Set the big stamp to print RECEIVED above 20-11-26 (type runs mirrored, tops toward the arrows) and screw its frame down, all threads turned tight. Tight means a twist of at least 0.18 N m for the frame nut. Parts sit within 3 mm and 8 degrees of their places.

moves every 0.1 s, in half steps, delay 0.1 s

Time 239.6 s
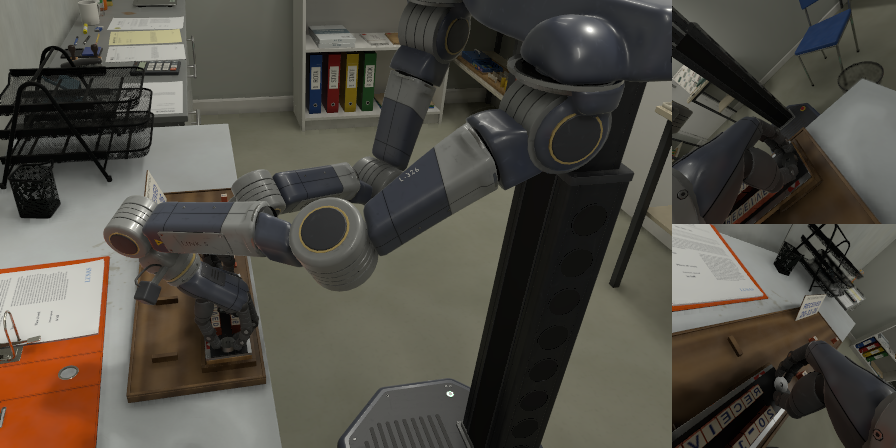C532 R453664468500600499437500577016t513531624i524562625m506562625r490543556l478542551e525634501 L462664425500600500400500491017t518469624i523437625m506438625r490457556l478458550e504599399

Rt505515495i498493498m500493497 Lt497484495i499507498m500506498
Rt501505499i499498499m501498499 Lt500495498i499502499m500502499
Rt499499500i500501500m501501500 Lt501501500i499499500m500499500
Rt499498500i500502500m501502500 Lt501502500i500498500m500498500
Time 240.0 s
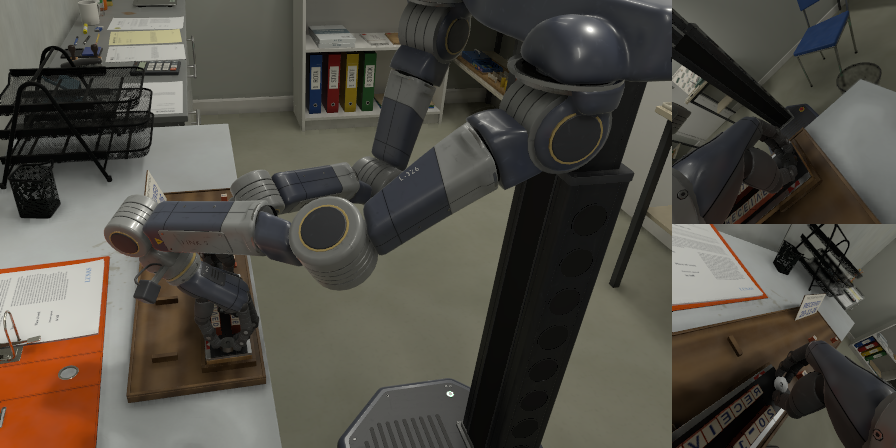C532 R453664468500600500437500577017t514531624i524563625m506563625r490543556l478542551e525634501 L462664424500600500400500492018t517469624i524436625m506437625r490457556l478458550e504599400

Rt500497500i500503500m500503500 Lt501503500i500497500m500497500
Rt500497500i500503500m500503500 Li500497500
Li500499500m500498500
Ri500501500 Lt499501500r500502502l500501502
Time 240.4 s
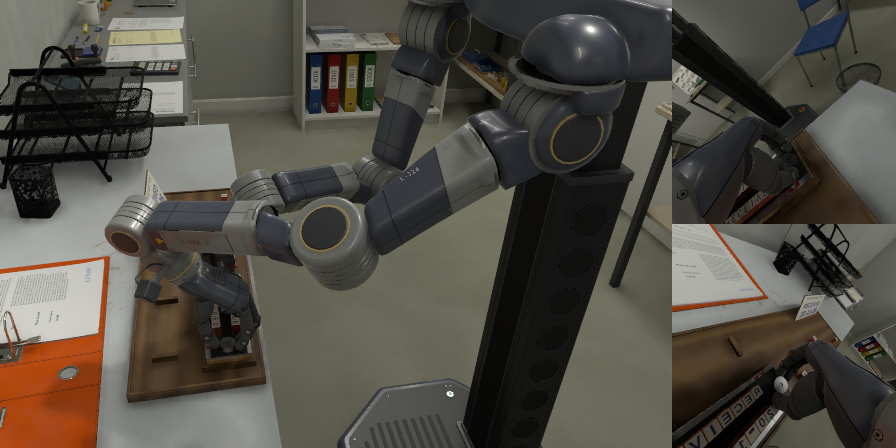C532 R453664468500600500437500577024t513527624i524566625m506567625r490543556l478542551e524633500 L463664424500600500400500492024t518473624i523433625m506434625r490457556l478458550e504599399

R502498502500496500500i500499500 L502498502500492500500t498501500m500499500r500501504l500501503
R502496502500474500500t501500500i500499500r500499502l500499501 L502496502500454500500r500502507l501502506
R502494502500448500500i499500500r500498504l500499503 L504494499500412500500t498500500l500500504
R504494501500438500500r500499503l500499503 L504492497500394502500i500499500r500500504l500500502
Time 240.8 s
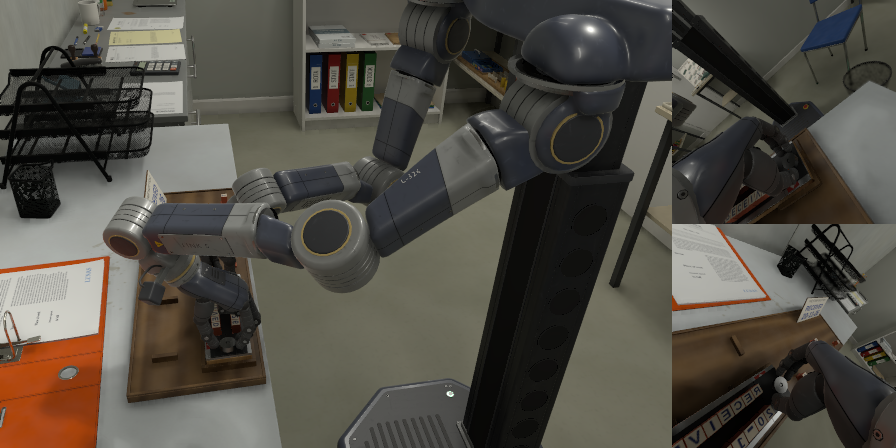C532 R453664468500600500430500572025t513526624i524566625m506567625r490543556l478541551e525634502 L463664425500600500403500477026t517474624i523433625m506433625r490459560l478460554e505600398

R504492501500436502500t501500500i500501500r500499506l501499505 L504492499500392502500r500500502l500500502e566550440
R502494500500436502500 L502494500500392500500t499500500r500500502e577554448
R500498502500436500500r500500504l500500503 L502498500500392500500r500500502
R501502504500438500500r500500502l500500502 L502502502500392500500r500500502l501500502
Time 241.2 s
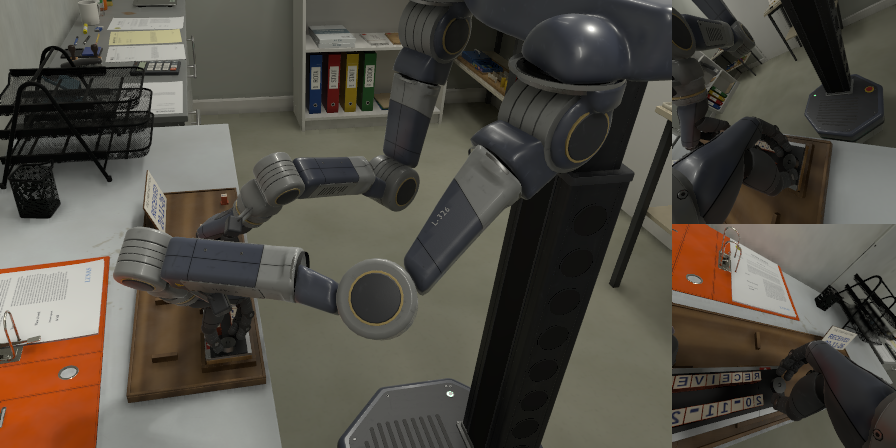C532 R453663468500600500407500536026t514526624i524567625m506567625r490541561l478540555e533638511 L463662424500600499441499419026t516474624i523433625m506433625r490459564l478460557e519612385

R503504504498438500500r500500502l500500502 L502504502502392500500
R502506502498436500500 L504506501500392500500r500501501
R502506502500436502500r500500502 L504504501500392500500l500501501
R500504502500436502500 L503502504500392500500
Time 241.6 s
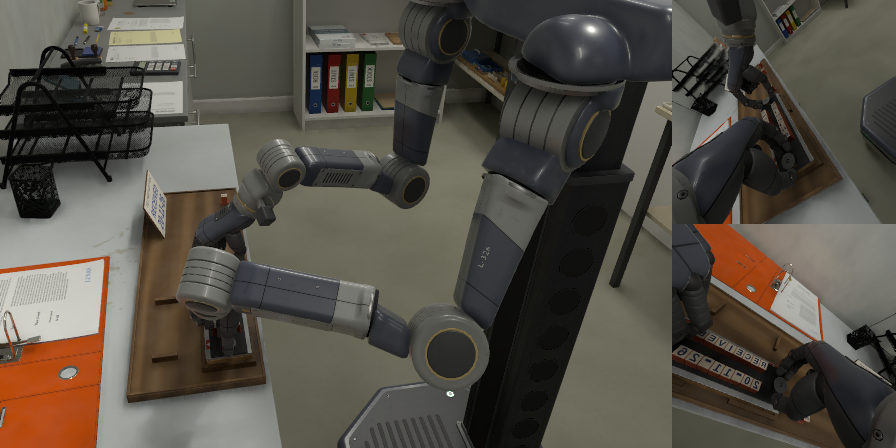C532 R453664468501600500401500483026t515526624i524567625m506567625r490541565l478540559e538639516 L463663424500600500530500405026t515474624i523432625m506433625r490459566l479460559e541627386

R500502502500442500500t500499500i500501500l501499501 L501502504500400500500t500501500m500499500
R500502502500464500500 L500502502498438502500
R502504502 L502506502
R502504500500498500500
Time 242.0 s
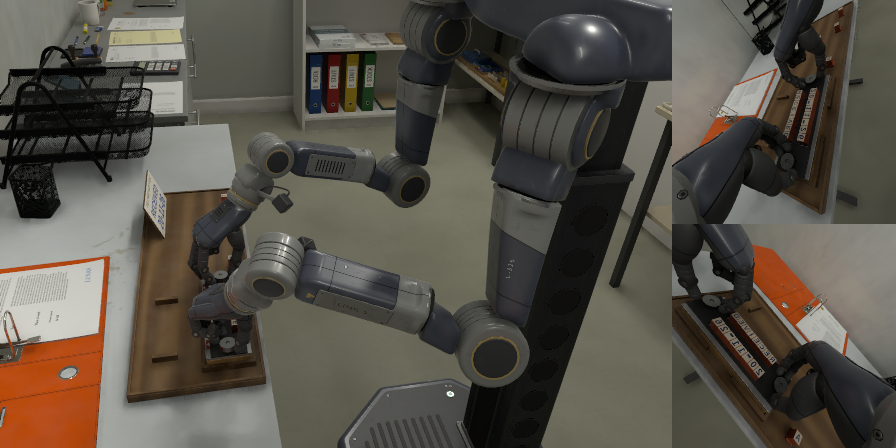C532 R453664468500600500416500446027t514526624i524568625m506567625r490541566l479539560e538639517 L463664424500600501584501445027t515474624i523432625m506432625r490460566l478461560e556636398

Rm500501500 L502504502500500498500
hold
Rt501501500
L502500502
